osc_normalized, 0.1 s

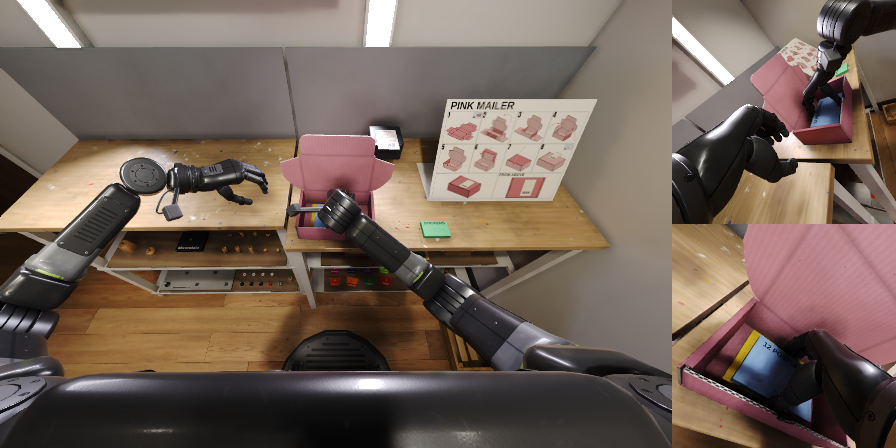R 483 5 38, 11 -1 -99, 99 -3 11, 91, tips 15 -8 124, 21 99 126, 4 98 126, -13 98 122, -28 97 106. L 472 212 142, 20 -37 -91, -45 79 -42, 36, tips 15 -21 124, 21 -72 125, 4 -72 125, -12 -73 122, -27 -75 109. Base. Head 0 54. Camera 79 2 586, 56 0 -83, 0 -100 0

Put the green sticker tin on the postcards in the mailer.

[-0.004, -0.001, 0.082, 0.000, -0.038, 0.000, -0.93, 0.000, 0.000, 0.000, 0.000, 0.009, -0.006, 0.000, 0.000, 0.000, 0.000, 0.000, 0.000, 0.000, 0.000, 0.000, 0.000, 0.000, 0.000, 0.000, 0.000, 0.000, 0.24, 0.000, 0.000, 0.000, 0.000, 0.000, 0.000, 0.000, 0.000, 0.000, 0.000, 0.000, 0.000, 0.000, 0.000, 0.000, 0.000, 0.000, 0.000, 0.000, 0.000]
